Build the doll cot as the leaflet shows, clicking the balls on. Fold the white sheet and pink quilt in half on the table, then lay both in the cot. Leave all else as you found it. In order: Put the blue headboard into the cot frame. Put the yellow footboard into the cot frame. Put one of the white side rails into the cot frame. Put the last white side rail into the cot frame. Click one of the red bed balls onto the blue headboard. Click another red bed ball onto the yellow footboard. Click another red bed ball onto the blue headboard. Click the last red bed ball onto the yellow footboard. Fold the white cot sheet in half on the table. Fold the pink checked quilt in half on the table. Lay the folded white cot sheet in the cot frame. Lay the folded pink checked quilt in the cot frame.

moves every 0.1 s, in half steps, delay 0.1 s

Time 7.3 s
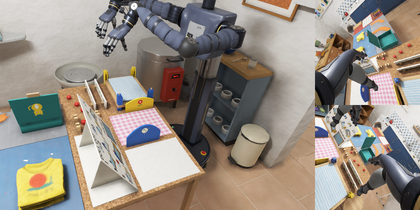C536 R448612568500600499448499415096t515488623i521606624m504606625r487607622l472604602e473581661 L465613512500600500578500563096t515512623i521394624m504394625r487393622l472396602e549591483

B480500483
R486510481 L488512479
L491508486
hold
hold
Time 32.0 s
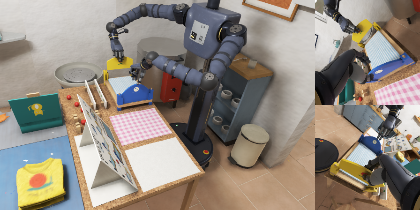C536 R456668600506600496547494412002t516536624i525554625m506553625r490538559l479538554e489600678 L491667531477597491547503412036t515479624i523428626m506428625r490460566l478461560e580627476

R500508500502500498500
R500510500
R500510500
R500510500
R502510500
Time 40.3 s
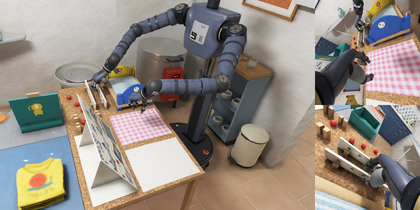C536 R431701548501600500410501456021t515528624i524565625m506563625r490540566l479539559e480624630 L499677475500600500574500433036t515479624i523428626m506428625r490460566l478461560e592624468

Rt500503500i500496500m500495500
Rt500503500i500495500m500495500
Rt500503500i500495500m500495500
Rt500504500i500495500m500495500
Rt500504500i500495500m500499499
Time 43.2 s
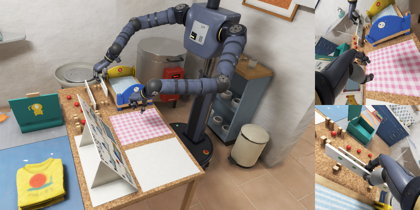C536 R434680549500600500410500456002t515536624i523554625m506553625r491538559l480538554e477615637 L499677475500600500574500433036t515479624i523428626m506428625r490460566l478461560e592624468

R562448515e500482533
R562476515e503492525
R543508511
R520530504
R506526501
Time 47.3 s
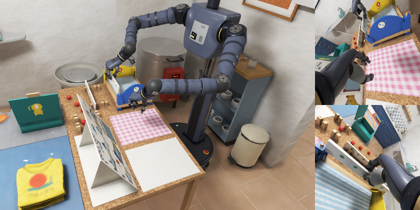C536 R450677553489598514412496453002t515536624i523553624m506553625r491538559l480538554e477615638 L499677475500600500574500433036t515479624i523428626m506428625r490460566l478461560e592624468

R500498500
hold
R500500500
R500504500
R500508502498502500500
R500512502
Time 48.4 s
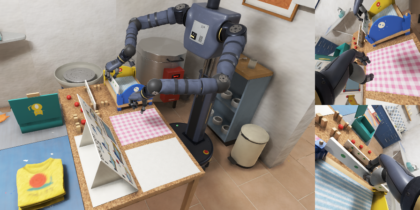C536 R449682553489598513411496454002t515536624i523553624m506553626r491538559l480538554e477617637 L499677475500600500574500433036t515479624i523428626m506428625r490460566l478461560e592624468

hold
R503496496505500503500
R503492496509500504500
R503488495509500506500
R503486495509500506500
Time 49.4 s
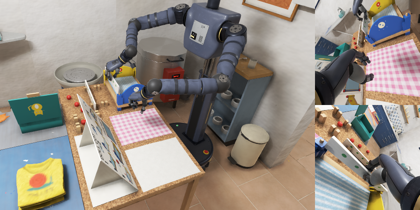C536 R450680553485597521411496454002t515536624i523553624m506553626r491538559l480538554e477616634 L499677475500600500574500433036t515479624i523428626m506428625r490460566l478461560e592624468

R501486496507500504500
R503488496507500504500
hold
R500498500502500500500
R500498500
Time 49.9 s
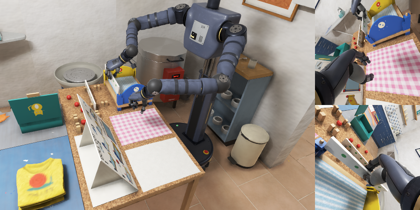C536 R450677552482595526411496454002t515536624i523553624m506553626r491538559l480538554e476615631 L499677475500600500574500433036t515479624i523428626m506428625r490460566l478461560e592624468

hold
R500500500
R500508502498500500500
R499514504495500497500
R500510502
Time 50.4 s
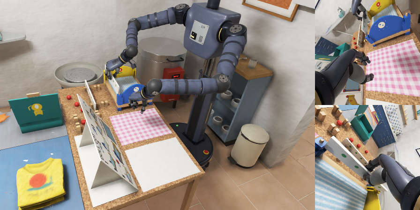C536 R450678552482595525411496454002t515536624i523553624m506553626r491538559l480538554e476616631 L499677475500600500574500433036t515479624i523428626m506428625r490460566l478461560e592624468

R500504500
hold
hold
R500504502495500497500
R500508502489498496500
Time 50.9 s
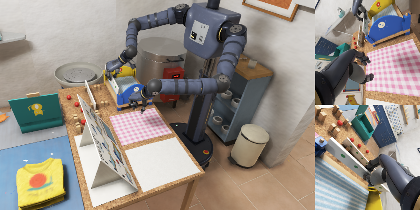C536 R450679552484596523411496454002t515536624i523553624m506553625r491538559l480538554e477616632 L499677475500600500574500433036t515479624i523428626m506428625r490460566l478461560e592624468

R500514502491498496500
R500518502
R500512500
hold
hold
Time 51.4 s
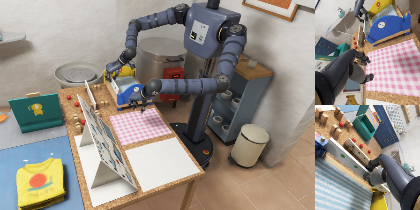C536 R449683552486597518412496453002t515536624i523553624m506553625r491538559l480538554e478618635 L499677475500600500574500433036t515479624i523428626m506428625r490460566l478461560e592624468

hold
R500500500
R500504500
R500508500e498498498
R500510500e498498498
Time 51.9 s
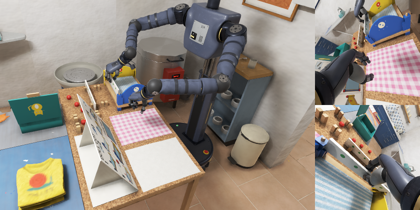C536 R449683553486597518412496453002t515536624i523553624m506553625r491538559l480538554e478618635 L499677475500600500574500433036t515479624i523428626m506428625r490460566l478461560e592624468

R500510500498500500500
R500512500
R500510500
R500510500
R500510500
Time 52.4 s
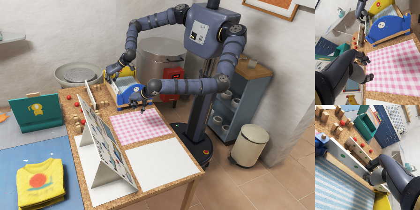C536 R449686553486598517412496453002t515536624i523553624m506553625r491538559l480538554e478619635 L499677475500600500574500433036t515479624i523428626m506428625r490460566l478461560e592624468

R500512500
R500512500
R500512500
R500510500
R500510500
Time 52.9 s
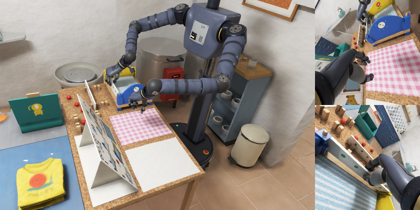C536 R449690553486598517412496453002t515536624i523553624m506553625r491538559l480538554e478620634 L499677475500600500574500433036t515479624i523428626m506428625r490460566l478461560e592624468

R500510500
R500510500
R500510500
R500512500
R500512500
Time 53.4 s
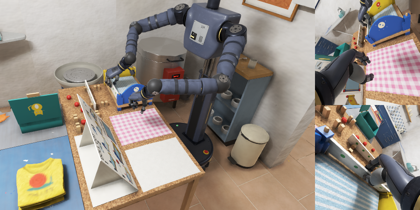C536 R449693553486598517412496453002t515536624i523553624m506553625r491538559l480538554e479622634 L499677475500600500574500433036t515479624i523428626m506428625r490460566l478461560e592624468

R500512500
R500510500
R500510500
hold
R500500500
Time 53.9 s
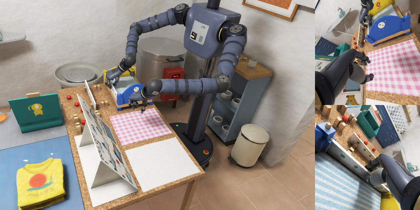C536 R449695553486597517412495453002t515536624i523553624m506553625r491538559l480538554e480623633 L499677475500600500574500433036t515479624i523428626m506428625r490460566l478461560e592624468

hold
hold
hold
hold
hold
Rt503521492m499488494
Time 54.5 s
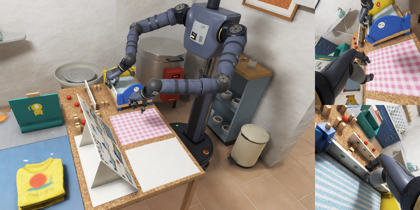C536 R449695553486598517412496453002t515536624i523553624m506553625r491538559l480538554e479623633 L499677475500600500574500433036t515479624i523428626m506428625r490460566l478461560e592624468

R500500500t501511497i499495498m499494497l500500501
R500498500t500499500i500501500m499500500l500500501
R500496500t500499500i500502500m500502500l501500500
R500490500t500498500i500503500m500503500l500500499
R500474500t500497500i500504500m500504500
R498458500t500492500i500509501m500511500r500500502l500500501
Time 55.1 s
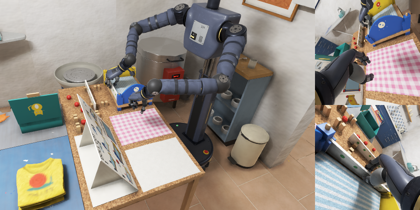C536 R449694553486598517412496453007t515533624i523556625m506555626r491537559l479538554e479623633 L499677475500600500574500433036t515479624i523428626m506428625r490460566l478461560e592624468

R483446495t500489500i500513501m500515500r500502505l500500503
R462444488502502498500t500492500i501511501
R433456480r500501502
R414474471502502498500r499500502l500500502e489478453
R405486467503502496500i500501500e493482442
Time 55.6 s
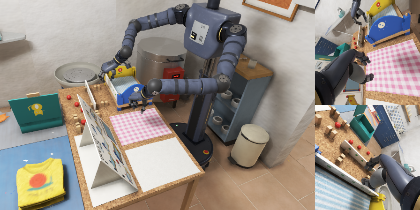C536 R441681550487597518411497454033t515523624i524570626m506571626r491539563l479538557e477617632 L499677475500600500574500433036t515479624i523428626m506428625r490460566l478461560e592624468

R402496468502502498500e499492434
R418518473502502498500r500501501l501501501e505502432
R437538479502502500500r500501501
R464550489r500501501l500501501
R489550496
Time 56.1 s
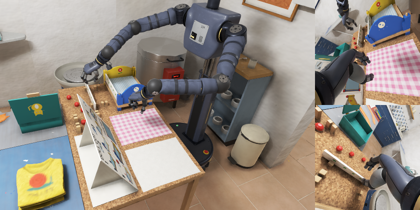C536 R418683542490597522410501456034t515522624i524571626m506571626r490540565l479539559e478616614 L499677475500600500574500433036t515479624i523428626m506428625r490460566l478461560e592624468

R500532500
R504512503500500500500
hold
R500500500
hold
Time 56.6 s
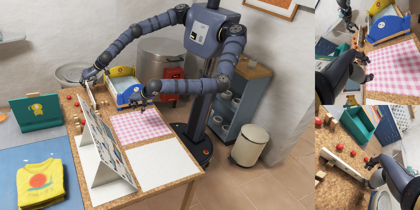C536 R416690542490597522410500456034t515522624i524571626m506571626r490540566l478539559e480619610 L499677475500600500574500433036t515479624i523428626m506428625r490460566l478461560e592624468

R500502500t500504500i500494500m500495500
R500518500t500505500
R502536498i500493499m500494499
R502544498t500504500i500493499m500494499
R500544498t500504500i500494500m500495500
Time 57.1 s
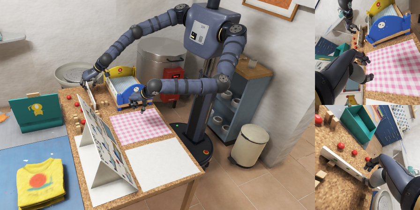C536 R416694541490597522410500456024t515526624i524565626m506566625r490540566l478539559e481621609 L499677475500600500574500433036t515479624i523428626m506428625r490460566l478461560e592624468

R500542500t500504500m500496500
R502536500t500504500i500496500m500496500
R502520500t500504500i500494500m500495500
R500506500t500504500m500496500
Rt500504500i500494500m500495500
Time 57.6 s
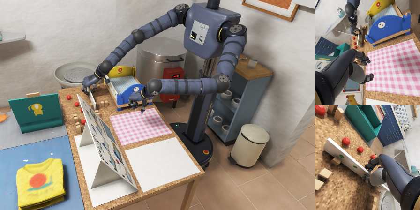C536 R417704541490597522410500456010t515532624i524557626m506559625r490540566l478539559e485625604 L499677475500600500574500433036t515479624i523428626m506428625r490460566l478461560e592624468

Rt500505500i500499500m500495500
Rt500499500m500495500
Rt501505498i499495498m500499499
Rt502515495i497490497m500495497r500501498l501500498
Rt503524491i496486495m499491494r500500497
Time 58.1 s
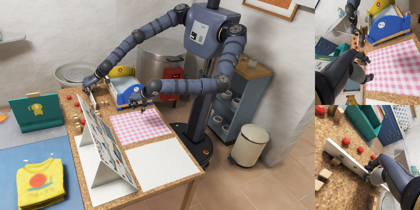C536 R416704541490597522410500456005t515534625i524554626m506554626r490540566l478539559e485625604 L499677475500600500574500433036t515479624i523428626m506428625r490460566l478461560e592624468

Rt503526490i496485494m499489494r500500497l501500497
Rr500500497
Rr500500497l501500498
Rr500500497l500500498
Rr500498497l501499499
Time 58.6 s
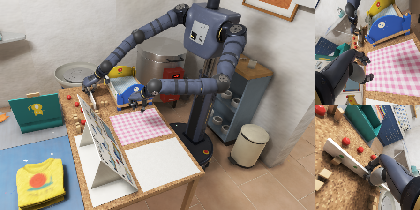C536 R416704541490597522410500456002t515536624i524553626m506554625r490540561l479539555e485625604 L499677475500600500574500433036t515479624i523428626m506428625r490460566l478461560e592624468

Ri497487495
Rr500498499
hold
hold
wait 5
R502480500
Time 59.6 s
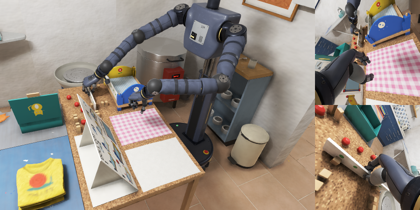C536 R416704541490597522410500456002t515536624i526553626m506554625r491538559l479538554e485625604 L499677475500600500574500433036t515479624i523428626m506428625r490460566l478461560e592624468

R502456500e481476525
R502428500e473462533
R504410501
R511400504
R519400506
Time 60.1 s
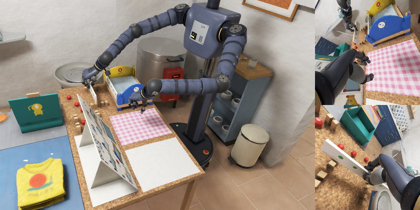C536 R417688541489597522410500456002t515536624i526553626m506554625r491538559l479538554e480619610 L499677475500600500574500433036t515479624i523428626m506428625r490460566l478461560e592624468

R529402506
R543406511e482458541
R558416516e485460544
R569428522
R578442526
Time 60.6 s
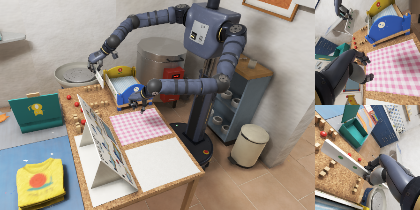C536 R429663545489597521410499456002t515536624i526553626m506554625r491538559l479538554e474608623 L499677475500600500574500433036t515479624i523428626m506428625r490460566l478461560e592624468

R586454531
R589466534
R593476537e501492537
R594486539e502494533
R594494541e504502531
